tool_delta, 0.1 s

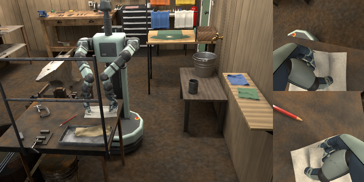R -412 973 1506, 22 89 -40, -42 46 78, 31, tips 12 18 104, 17 61 105, 3 62 105, -11 62 102. L -229 971 1507, -27 88 -38, -52 -47 -72, 32, tips 12 -17 104, 18 -62 105, 4 -62 105, -11 -62 102. Base. Camera 1724, -2 47 88, 100 4 0

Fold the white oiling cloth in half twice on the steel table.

R501500499501499500499t500500500i500499500m500500500r500500500 L501501500500500500501t500501500i500500500m500500500r500499500 B500500500
